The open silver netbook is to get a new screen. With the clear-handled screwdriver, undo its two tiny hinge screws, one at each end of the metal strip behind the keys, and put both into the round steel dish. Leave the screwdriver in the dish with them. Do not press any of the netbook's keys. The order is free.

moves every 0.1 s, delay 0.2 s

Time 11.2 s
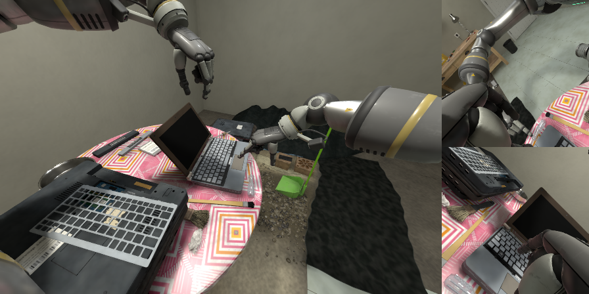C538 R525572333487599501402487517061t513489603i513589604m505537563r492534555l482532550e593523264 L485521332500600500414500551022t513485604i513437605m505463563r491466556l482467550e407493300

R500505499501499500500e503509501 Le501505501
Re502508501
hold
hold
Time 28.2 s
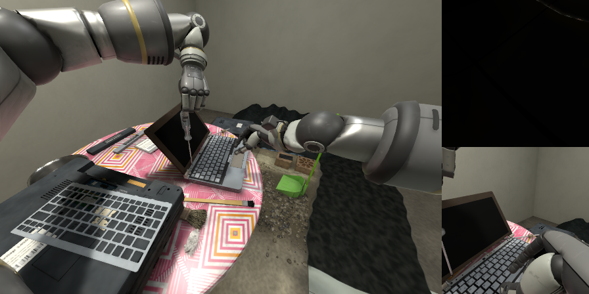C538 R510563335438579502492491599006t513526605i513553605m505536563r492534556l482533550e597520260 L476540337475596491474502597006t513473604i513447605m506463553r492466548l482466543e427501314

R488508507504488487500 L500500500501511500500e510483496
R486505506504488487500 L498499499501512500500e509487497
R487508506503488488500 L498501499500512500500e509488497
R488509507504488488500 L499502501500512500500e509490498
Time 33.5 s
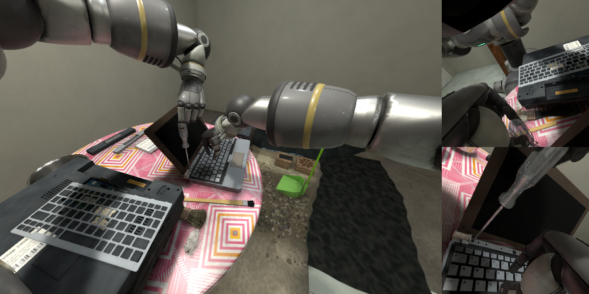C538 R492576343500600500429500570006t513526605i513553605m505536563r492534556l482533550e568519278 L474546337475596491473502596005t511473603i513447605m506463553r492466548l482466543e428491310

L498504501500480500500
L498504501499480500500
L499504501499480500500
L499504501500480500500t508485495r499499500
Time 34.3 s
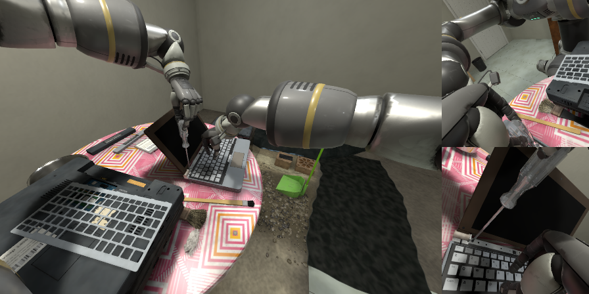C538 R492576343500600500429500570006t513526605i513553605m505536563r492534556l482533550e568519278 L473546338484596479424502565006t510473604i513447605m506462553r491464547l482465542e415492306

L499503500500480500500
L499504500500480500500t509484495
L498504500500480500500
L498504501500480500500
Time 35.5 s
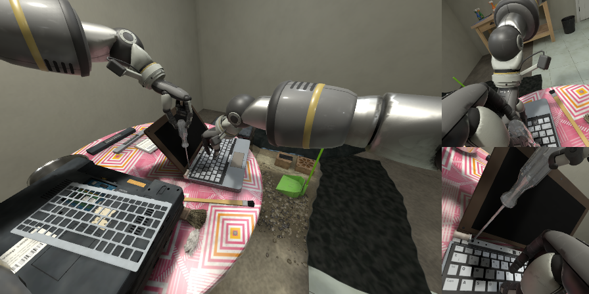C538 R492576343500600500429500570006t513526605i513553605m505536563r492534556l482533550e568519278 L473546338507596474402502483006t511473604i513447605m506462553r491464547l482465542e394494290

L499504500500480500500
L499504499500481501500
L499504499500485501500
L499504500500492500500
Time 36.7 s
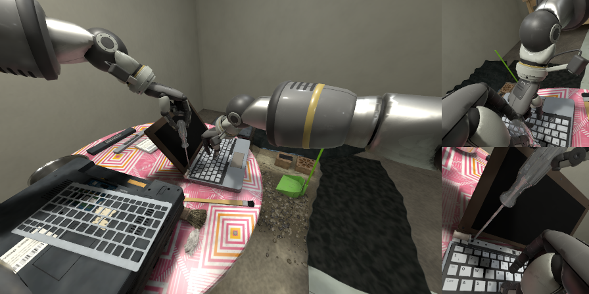C538 R492576343500600500429500570006t513526605i513553605m505536563r492534556l482533550e568519278 L473546338516596479416502446006t512474604i513447605m506462553r491464547l482465542e391489283

L500504500499494500500
L500504499499486500500
L499504499500481501500
L499504499500480501500
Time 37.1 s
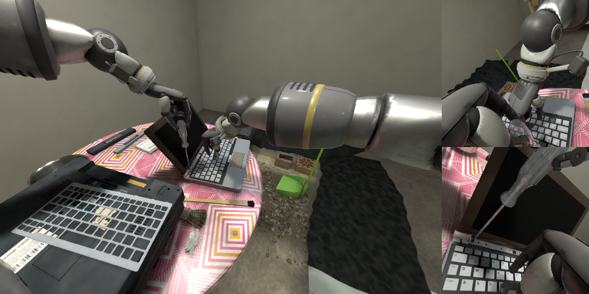C538 R492576343500600500429500570006t513526605i513553605m505536563r492534556l482533550e568519278 L473546338518596479419502441006t512474604i513447605m506462553r491464547l482465542e391486281

L499504499500480500500
L499504499500480500500
L499505499499480500500
L499505499499480500500t510484495i502515495
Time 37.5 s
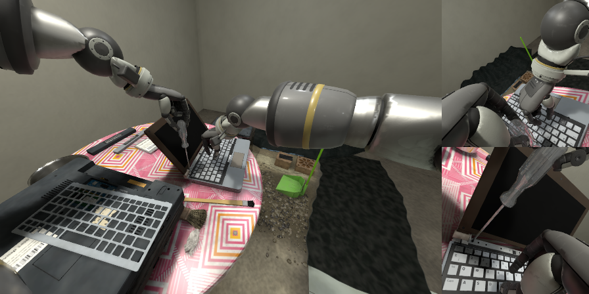C538 R492576343500600500429500570006t513526605i513553605m505536563r492534556l482533550e568519278 L473546338523596486440503420006t512474604i513447605m506462553r491464547l482465542e399472275

L499504498500482501500
L500506494500486503500
L498506494500486505500
L497504500500478501500
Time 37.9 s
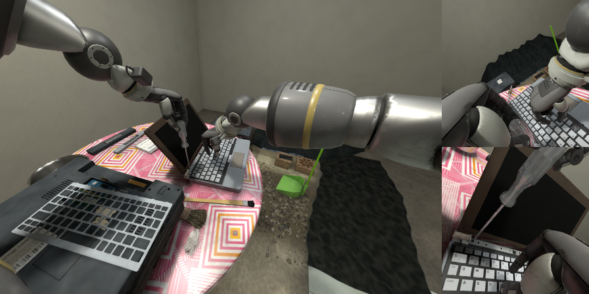C538 R492576343500600500429500570006t513526605i513553605m505536563r492534556l482533550e568519278 L473546337525597492463502407006t514473604i513447605m506462553r491464547l482465542e414459270

L500502504500471497500
L501502504501469497500t506484495
L500503503501473498500
L500503501500478500500
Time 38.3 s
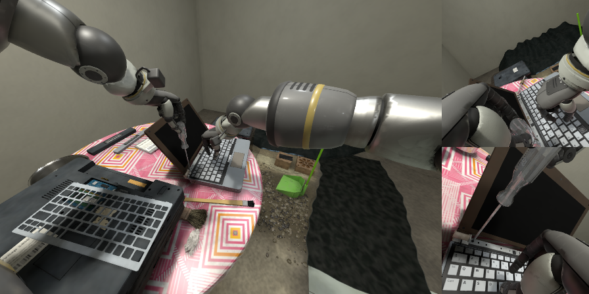C538 R492576343500600500429500570006t513526605i513553605m505536563r492534556l482533550e568519278 L473546337526597499491501400006t515474604i513447605m506462553r491464547l482465542e413459270

L500504499500480501500
L500504499500480500500
L500503499500480500500t504485495i502516494
L500504499500480500500
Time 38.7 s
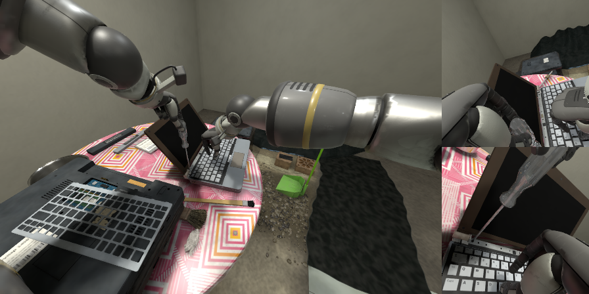C538 R492576343500600500429500570006t513526605i513553605m505536563r492534556l482533550e568519278 L473546337526596509523503403006t515473604i513447605m506462553r491464547l482465542e417458272

L500504499499480500500
L500504500499480500500
L500505500500480501500
L500505499500480501500
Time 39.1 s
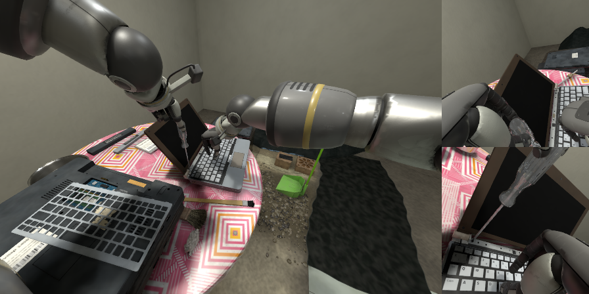C538 R492576343500600500429500570006t513526605i513553605m505536563r492534556l482533550e568519278 L473546337523596515550502414006t514473604i513447605m506462553r491464547l482465542e420459277

L500504499499480500500
L500505500499479500500
L501505500500479500500
L501504500500480500500
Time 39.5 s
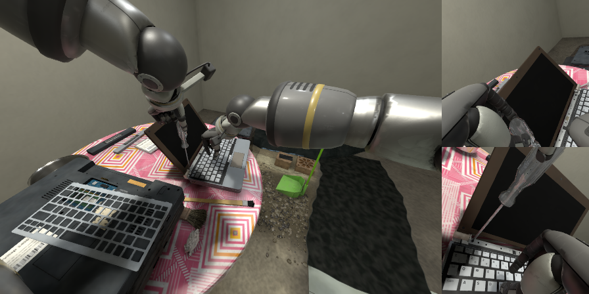C538 R492576343500600500429500570006t513526605i513553605m505536563r492534556l482533550e568519278 L473546337517596521573502432006t514473604i513447605m506462553r491464547l482465542e424462284

L500504500499480500500
L500505500499480501500
L501504500499480501500
L501504500499480500500
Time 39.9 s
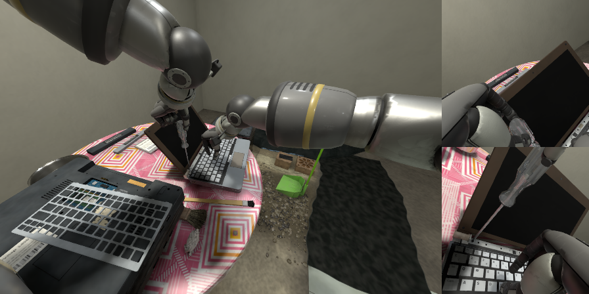C538 R492576343500600500429500570006t513526605i513553605m505536563r492534556l482533550e568519278 L473546337510596526590502456006t514473604i513447605m506462553r491464547l482465542e428466291

L500505500500480500500
L500504500500480500500
L500504501499487500500
L499504501499495500500
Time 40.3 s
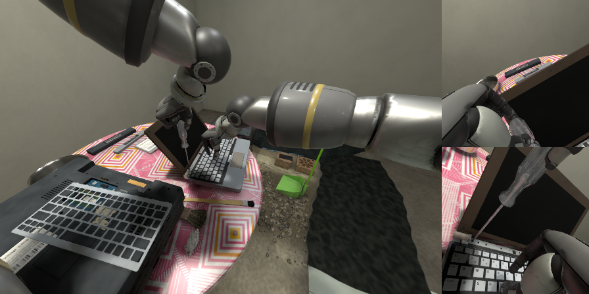C538 R492576343500600500429500570006t513526605i513553605m505536563r492534556l482533550e568519278 L473546337502596528599502484006t514473604i513447605m506462553r491464547l482465542e431470297

hold
hold
L500504501
L500503501t504485495
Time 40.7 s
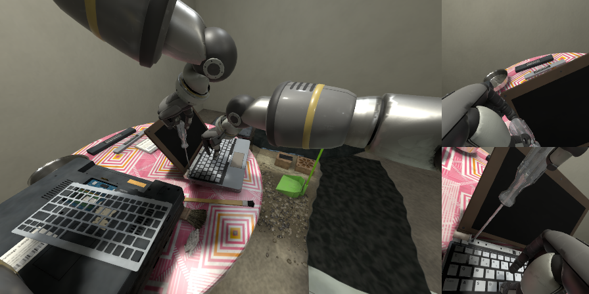C538 R492576343500600500429500570006t513526605i513553605m505536563r492534556l482533550e568519278 L473546337501596527600502492006t514473604i513447605m506462553r491464547l482465542e432471297

hold
L499503500500505501500
L499502500500513501500
L499502500499517500500
L499502500499519500500
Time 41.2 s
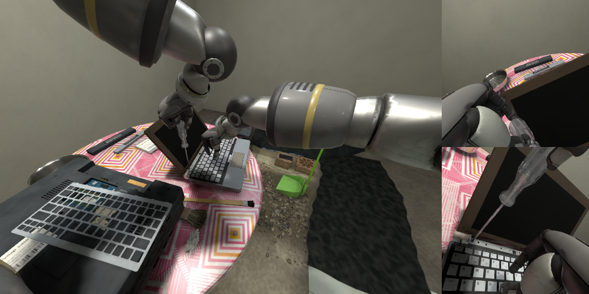C538 R492576343500600500429500570006t513526605i513553605m505536563r492534556l482533550e568519278 L473546337502596527599503485006t513473604i513447605m506462553r491464547l482465542e430471297

L498502500500519500500
L498502501500519500500
L499502501500519500500
L499502500500519500500
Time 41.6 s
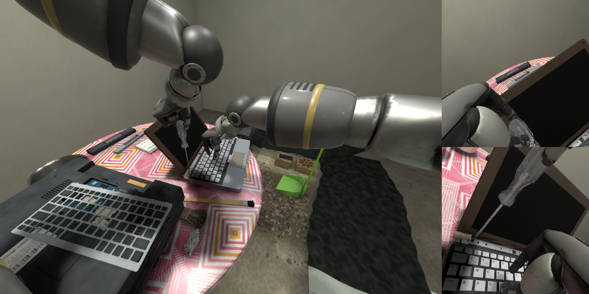C538 R492576343500600500429500570006t513526605i513553605m505536563r492534556l482533550e568519278 L473546337509596525591502458006t512473604i513447605m506462553r491464547l482465542e421472294

L499501500500519500500
L499502501500519501500
L499502501500519501500
L499501501500520500500
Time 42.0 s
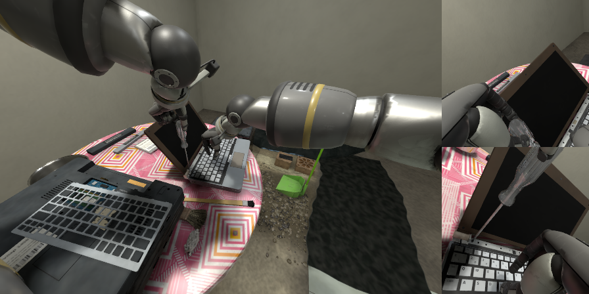C538 R492576343500600500429500570006t513526605i513553605m505536563r492534556l482533550e568519278 L473546337517596521575502433006t515474604i513447605m506462553r491464547l482465542e412475291

L499501501500520500500t498485495
L499502501500519500500
L500502500500519500500
L500501500500519500500
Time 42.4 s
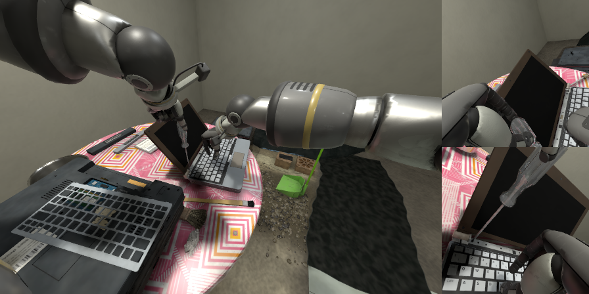C538 R492576343500600500429500570006t513526605i513553605m505536563r492534556l482533550e568519278 L473546337522596516551503414006t518473604i513447605m506462553r491464547l482465542e401481288

L500501501500519500500
L499502501500519500500t497485495i503516494
L499502501499519500500
L500501501499519500500
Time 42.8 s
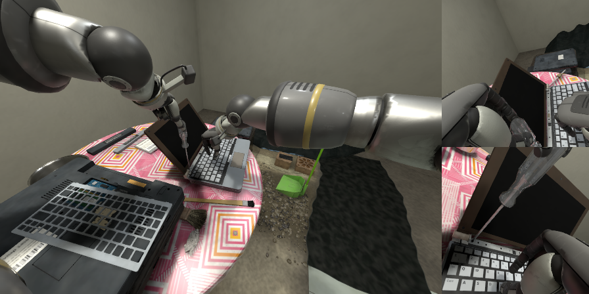C538 R492576343500600500429500570006t513526605i513553605m505536563r492534556l482533550e568519278 L473546337525596509524503403006t517473604i513447605m506462553r491464547l482465542e392490285

L500502502500519500500
L500502501500519500500
L500501501500519500500
L500501501499520500500t496485495
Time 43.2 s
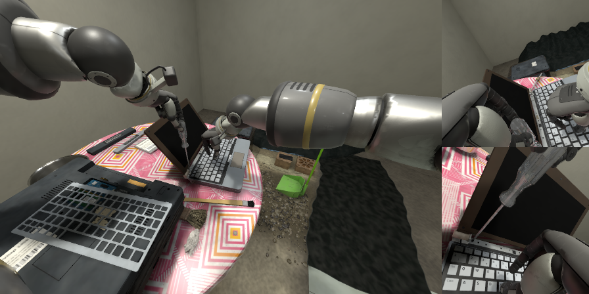C538 R492576343500600500429500570006t513526605i513553605m505536563r492534556l482533550e568519278 L473546337527596501495503400006t516473604i513447605m506462553r491464547l482465542e386499283

L499502501499520500500
L499502501500519500500
L500501501500519500500
L501502501499519500500
